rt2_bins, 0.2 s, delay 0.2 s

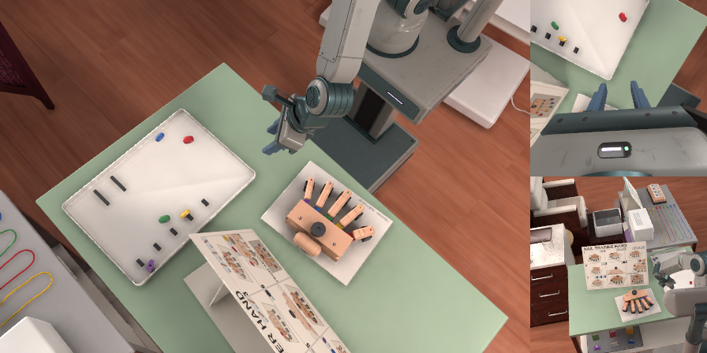R 531 30 988, 24 -34 -91, -83 -56 -1, 43. Base. Camera 929 329 1904, -33 -24 -91, -71 70 7

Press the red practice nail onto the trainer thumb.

0 140 98 124 115 117 150 156 128 128 128
